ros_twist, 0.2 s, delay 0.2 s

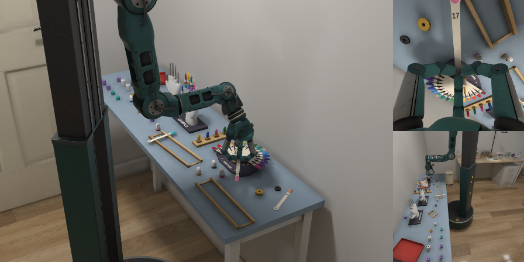R 375 136 864, 0 1 -100, -85 52 1, 11, tips 0 -15 137, 13 7 137, -10 6 137. Base. Camera 444 -1397 1870, -12 85 -50, 99 14 -1

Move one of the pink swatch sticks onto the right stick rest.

twist: {linear: {x: 0.043, y: -0.240, z: -0.053}, angular: {x: 0.00, y: 0.03, z: -1.64}}
gripper: {position: 0.000}
thumb: {thumb_x: 0.000, thumb_y: 0.000, thumb_z: 0.000}
index: {index_x: 0.000, index_y: 0.000, index_z: 0.000}
middle: {middle_x: 0.000, middle_y: 0.000, middle_z: 0.000}
cmd_vel: {linear: {x: 0.000, y: 0.000}, angular: {z: 0.00}}
